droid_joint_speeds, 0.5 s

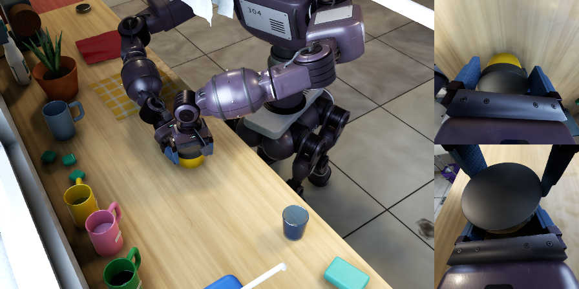R joints 89 41 -78 79 -38 23 -70, 739 69 22, 15 90 -40, 99 -16 0, 83. L joints 110 47 -92 76 -79 75 107, 761 118 63, 0 1 -100, 83 -56 0, 91. Torso joints 161. Camera 1387 756 966, -54 -47 -70, -62 79 -5

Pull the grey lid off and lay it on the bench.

[-0.03, -0.02, 0.01, -0.03, -0.01, 0.01, -0.03, 0.20, 0.05, 0.02, 0.03, 0.01, 0.03, 0.06, -0.01, 0.11, -0.001]
